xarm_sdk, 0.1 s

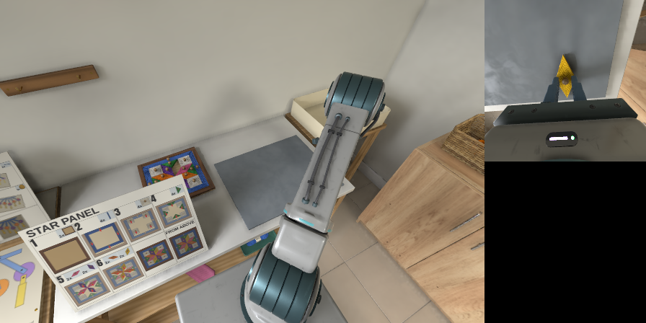R 379 -432 33, 0 -1 -100, 2 -100 0, 24. Base. Camera -6 117 797, 60 -28 -75, -43 -90 0
arm.set_servo_cartesian([378.6, -431.5, 33.2, 179.7, 0.1, 0.9])
arm.set_gripper_position(183)
base.move(0.0, 0.0, 0.0)

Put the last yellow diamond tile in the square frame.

arm.set_servo_cartesian([378.6, -431.5, 33.3, 179.7, 0.1, 0.9])
arm.set_gripper_position(0)
